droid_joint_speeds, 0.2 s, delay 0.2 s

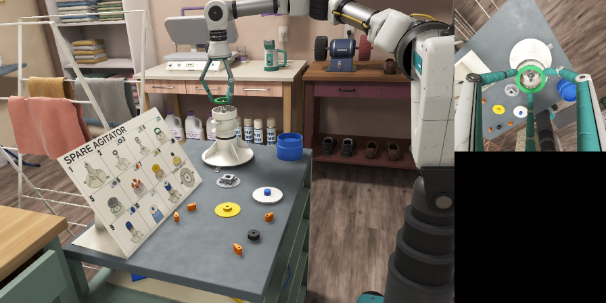R joints 121 45 -121 66 -69 87 -7, 653 -333 240, 0 0 -100, -93 -37 0, 62, tips 0 -37 199, 33 19 200, -32 19 199. Torso joints 283. Base. Camera 214 843 586, 32 -86 -41, -95 -32 -7

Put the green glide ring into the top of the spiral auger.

[-0.01, 0.00, 0.00, 0.00, 0.00, 0.00, 0.00, 0.73, 0.000, 0.000, 0.000, 0.000, 0.000, 0.000, 0.000, 0.000, 0.000, 0.000, 0.000, 0.000, 0.00]
